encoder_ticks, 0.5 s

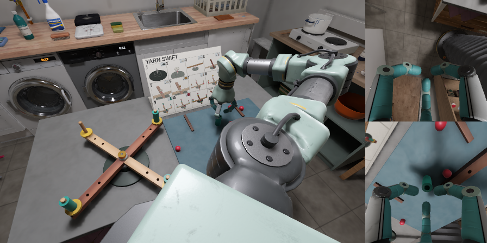R joints 96 111 -113 99 -121 88 -11, 195 -646 84, 0 0 -100, -91 42 0, 34, tips 0 -25 132, 22 12 133, -21 13 132. L joints 120 65 -105 122 -111 114 -69, 381 317 295, 0 0 -100, 3 -100 0, 22, tips 0 19 133, 17 -10 133, -16 -9 133. Torso joints 450. Base. Head -61 47. Camera 62 -71 635, 33 -59 -73, -87 -49 0
3146,3311,763,3179,674,3046,1919,34,0,-25,132,22,12,133,-21,13,132,3408,2783,851,3441,786,3346,1257,22,0,19,133,17,-10,133,-16,-9,133,450,0,0,2048,1359,2582

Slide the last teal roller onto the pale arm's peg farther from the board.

3178,3306,697,3161,678,3000,1933,33,0,-25,132,22,12,132,-21,13,132,3406,2784,851,3442,785,3344,1259,22,0,19,133,17,-9,133,-16,-10,133,451,0,0,2048,1359,2582
